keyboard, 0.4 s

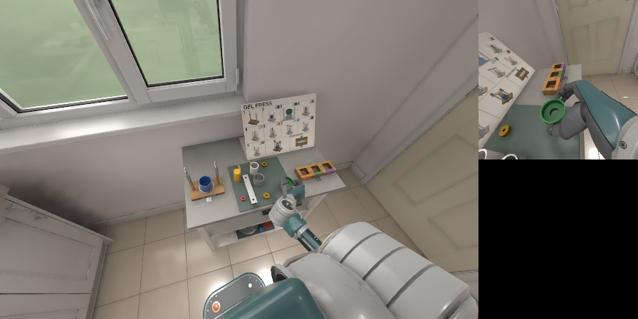R 220 658 387, -13 63 77, 99 1 15, 53, tips 15 13 124, 24 81 125, 6 79 125, -10 40 59, -21 40 54. Base. Head -26 51. Camera 736, 0 78 63, 100 0 0

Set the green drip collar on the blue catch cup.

> r10 x15 middle 0 1 1 ring -1 2 -2 little -1 1 -2
